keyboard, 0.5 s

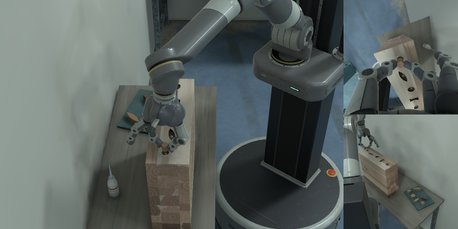R -65 1084 1077, -5 100 2, -90 -5 43, 13, tips 0 -20 175, 30 94 176, 0 16 178, -30 94 176. Base. Camera 1444, -3 67 74, 100 4 0

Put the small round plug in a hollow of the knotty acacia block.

> a1 f14 w2 e1 x13
